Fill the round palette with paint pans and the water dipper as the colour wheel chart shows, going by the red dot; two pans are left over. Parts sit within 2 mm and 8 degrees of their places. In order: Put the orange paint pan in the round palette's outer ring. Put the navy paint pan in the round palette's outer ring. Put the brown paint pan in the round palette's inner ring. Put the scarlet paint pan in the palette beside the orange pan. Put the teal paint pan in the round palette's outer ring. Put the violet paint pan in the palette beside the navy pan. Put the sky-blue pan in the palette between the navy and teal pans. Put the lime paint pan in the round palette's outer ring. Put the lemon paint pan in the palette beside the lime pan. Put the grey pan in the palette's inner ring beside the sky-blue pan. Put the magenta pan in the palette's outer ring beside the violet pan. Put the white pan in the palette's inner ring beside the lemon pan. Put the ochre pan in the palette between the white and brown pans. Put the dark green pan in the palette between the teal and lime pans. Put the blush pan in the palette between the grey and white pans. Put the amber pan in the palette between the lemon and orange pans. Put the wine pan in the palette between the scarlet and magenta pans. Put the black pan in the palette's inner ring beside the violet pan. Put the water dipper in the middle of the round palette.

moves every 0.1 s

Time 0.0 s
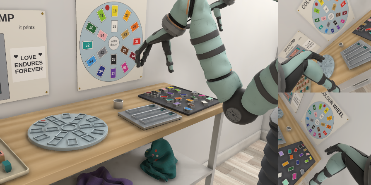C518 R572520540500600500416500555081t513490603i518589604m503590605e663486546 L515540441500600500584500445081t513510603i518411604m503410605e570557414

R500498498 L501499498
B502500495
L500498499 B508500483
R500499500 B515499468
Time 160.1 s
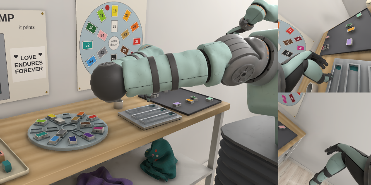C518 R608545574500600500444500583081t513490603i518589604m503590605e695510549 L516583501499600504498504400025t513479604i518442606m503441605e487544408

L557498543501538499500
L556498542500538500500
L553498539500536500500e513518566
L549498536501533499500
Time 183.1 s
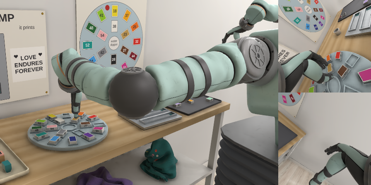C518 R607545574500600500444500583081t513490603i518589604m503590605e695510549 L458583454500600503518503402025t513479605i518441605m504442605e502537369

L548499536500514500500
L553499540501516500500
L556498542501517499500
L557498542501517499500
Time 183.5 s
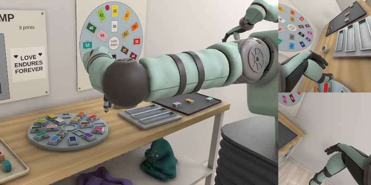C518 R608545574500600500444500583081t513490603i518589604m503590605e695510549 L482583470500600502494502400025t513479605i518441605m504442605e497533376

L556498542501517499500
L556497542501517499500e482523538
L557497543502517499500e484535545
L557498544502517500500e487537554
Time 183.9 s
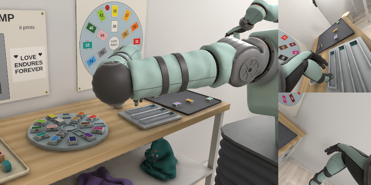C518 R608545574500600500444500583081t513490603i518589604m503590605e695510549 L507583488501600503469503405025t513479605i518441605m504442605e490541393

L557498543501517500500e491534560
L557497542501517499500e496530565
L554498541501516499500
L549498538501515500500
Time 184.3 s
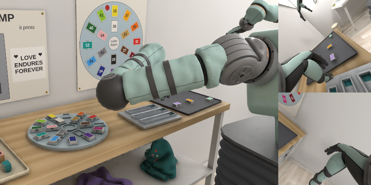C518 R608545574500600500444500583081t513490603i518589604m503590605e695510549 L532583506502600503446503416025t513479605i518441605m504442605e489554420

L545497533501514500500
L539498528501512500500
L533498524501510500500
L526499520501508499500
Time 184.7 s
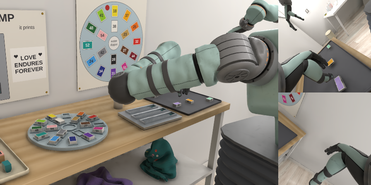C518 R608545575500600500444500583081t513490603i518589604m503590605e695510549 L550583518502600503431503427025t513479605i518441605m504442605e494557442

L521501515501506499500e513508524
L515504510501504500500e511510516
L509507506
L505507502500501500500
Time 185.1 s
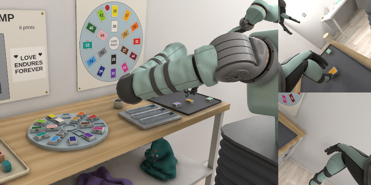C518 R608545575500600500444500583081t513490603i518589604m503590605e695510549 L557586524503600503427504432025t513479605i518441605m504442605e499561449

L502504500
hold
hold
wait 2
L499499499
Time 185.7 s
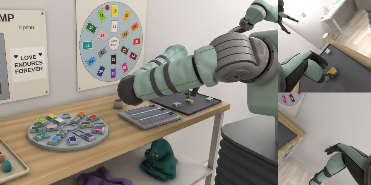C518 R608545575500600500444500583081t513490603i518589604m503590605e695510549 L558587524503600503426504432025t513479605i518441605m504442605e499561449

L499499498
L499499498
hold
hold
L500504499501500500500
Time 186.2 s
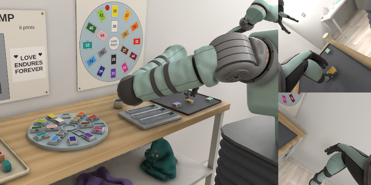C518 R608545575500600500444500583081t513490603i518589604m503590605e695510549 L557587524503600503426504432025t513479605i518441605m504442605e499561449

L501509499
L501510499
L500508499t500497500i500503500m500502500
L500504499t500495500i500505500m500504500
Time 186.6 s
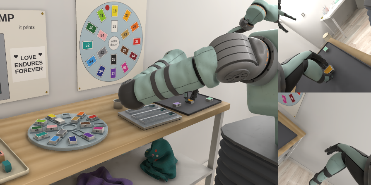C518 R608545575500600500444500583081t513490603i518589604m503590605e695510549 L557592524503600503426504432024t513479605i518442605m504443605e500564448

L501501499t500495500i500506500m500504500
Lt500495500i500506500m500504500
L500499499t499500500i500502500m500505500
Lt500496499i499503499m499500500
Lt501489497i499507498m500501499
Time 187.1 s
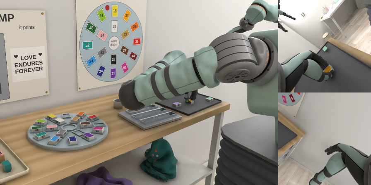C518 R608545574500600500444500583081t513490603i518589604m503590605e695510549 L558592524503600503426504432016t513476605i518447606m503447605e501565448

Lt502483494i499510496m500503498
L500496499t502483494m500504498
L500492499i500511496m500506498
L499485498t501484495i500512496
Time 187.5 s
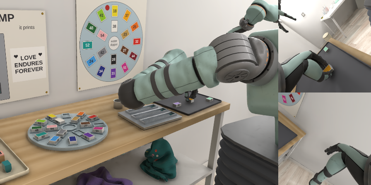C518 R608545575500600500444500583081t513490603i518589604m503590605e695510549 L557590524503600503427504432014t513473604i518447605m503447605e500564448

L498480497500499499500
L493479495500495499500
L487481492500491500500
L480487487500486500500
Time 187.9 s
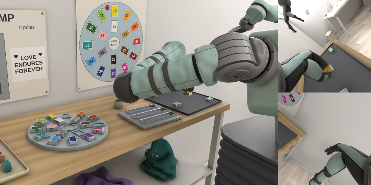C518 R608545575500600500444500583081t513490603i518589604m503590605e695510549 L553582522503600504434505425014t513474604i518448605m503447605e496558446

L473492483500480500500e489496472
L465496480500475500500
L458498476500470500500
L451499471500465500500
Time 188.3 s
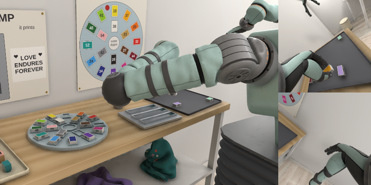C518 R608545575500600500444500583081t513490603i518589604m503590605e695510549 L535581513502600505471505404014t513474604i518448605m503447605e490555430

L445499468500461500500e494486451
L441499467499458501500e497484454
L439499466499456501500e498479459
L438499465499455501500e500479465
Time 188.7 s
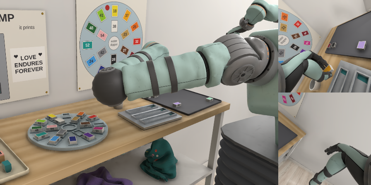C518 R608545574500600500444500583081t513490603i518589604m503590605e695510549 L508581499499600505535505406014t513474604i518448605m503447605e488547409

L438499465499455500500
L438499465500455501500
L438499465499456501500
L439499466499456501500
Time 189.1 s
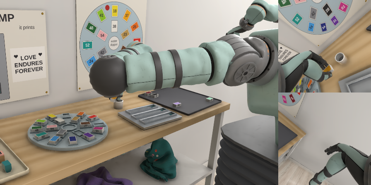C518 R608545574500600500444500583081t513490603i518589604m503590605e695510549 L480581485497600503586504450014t513474604i518448605m503447605e488537398

L440499467499457501500
L445499469499460501500
L451499472499464501500
L459499476499470500500
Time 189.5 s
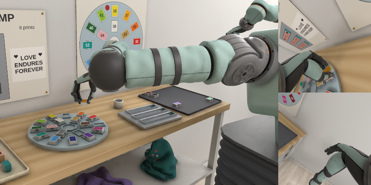C518 R608545574500600500444500583081t513490603i518589604m503590605e695510549 L455581473496600500600504506014t513474604i518448605m503447605e488535399

L466500480499475500500
L474502485499481501500
L482505489499486501500
L489510493499491500500
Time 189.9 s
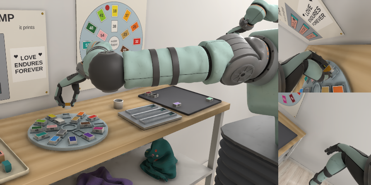C518 R608545574500600500444500583081t513490603i518589604m503590605e695510549 L444583468496600498595504532014t513474604i518448605m503447605e487536402

L495513496500496500500
L499511498
L500507499
L501503499
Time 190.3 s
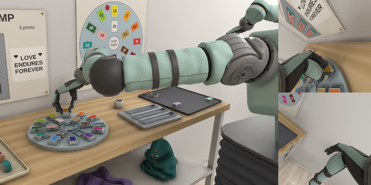C518 R608545574500600500444500583081t513490603i518589604m503590605e695510549 L443588467496600498594504534014t513474604i518448605m503447605e487539403

hold
L501498500
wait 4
L502498500
hold
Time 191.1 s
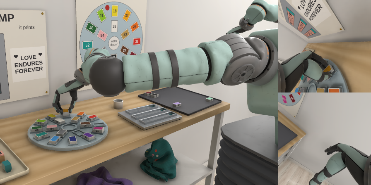C518 R608545574500600500444500583081t513490603i518589604m503590605e695510549 L444588467496600498594504534014t513474604i518448605m503447605e487539403

hold
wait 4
L501499499500499500500
L501501500
L501502500
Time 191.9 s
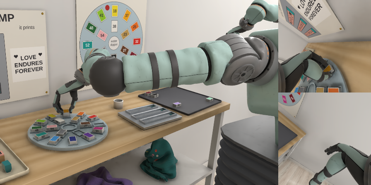C518 R608545574500600500444500583081t513490603i518589604m503590605e695510549 L444589467496600498594504535014t513474604i518448605m503447605e487539403

L501502499
L501502499
L501502499
hold
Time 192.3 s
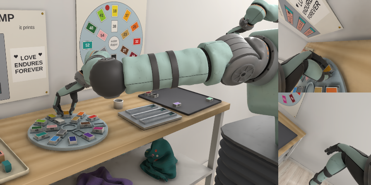C518 R608545574500600500444500583081t513490603i518589604m503590605e695510549 L444590467496600498594504535014t513474604i518448605m503447605e487540403

hold
Lt502488496i499508497m500504498
L501499500t501496499i500503499m500502499
Lt500501500i500499500m500499500
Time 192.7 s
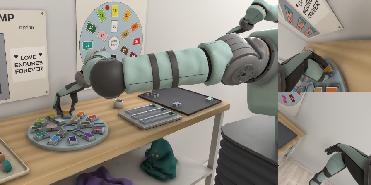C518 R608545574500600500444500583081t513490603i518589604m503590605e695510549 L444590467496600498594504535015t513475604i518447605m503447605e487540404

Lt500501500i500499500m500499500
Lt500501500i500498500m500498500
L501498499t500502500i500498500m500497500
L501495499t500504500i500497500m500495501
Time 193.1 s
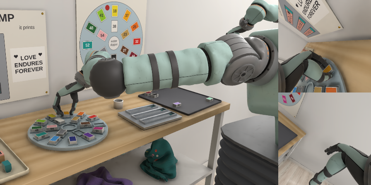C518 R608545574500600500444500583081t513490603i518589604m503590605e695510549 L444590467496600498594504535019t513476605i518445605m503445605e487540404

L501492499
L502487501500501500500t500502500i500498500m500499500
L505483504500502500500
L510486510500505500500
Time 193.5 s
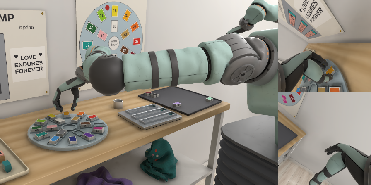C518 R608545574500600500444500583081t513490603i518589604m503590605e695510549 L445585468496600498594504533025t512480605i518443605m503442605e487538403

L516490517500508500500
L523494525500511500500
L529497532500514500500
L536498540500517500500
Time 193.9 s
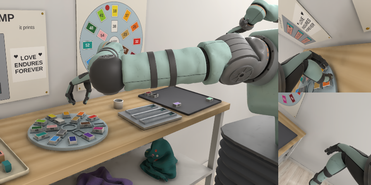C518 R608545574500600500444500583081t513490603i518589604m503590605e695510549 L455583479496600499598504517025t512480605i518442605m503442605e486540408

L542499546500520500500
L545499550501522500500
L547498551501523500500
L547498552500523499500
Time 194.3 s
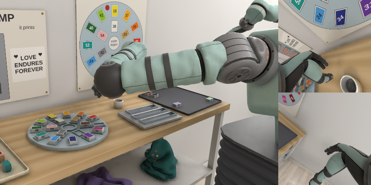C518 R608545574500600500444500583081t513490603i518589604m503590605e695510549 L475583500495600500599505484025t512480605i518442605m503442605e487547422

L547499552500523499500
L547499552501523500500
L546498551501523500500
L543498547501521499500
